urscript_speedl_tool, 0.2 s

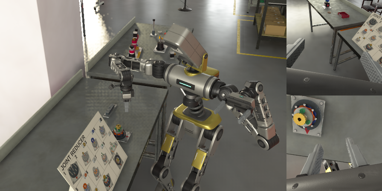R -84 984 1549, 0 100 0, -15 0 99, 45. L 372 741 1114, -69 29 -66, -67 10 74, 110. Base. Camera 1951, 1 50 86, 100 -2 0

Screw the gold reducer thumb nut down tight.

halt
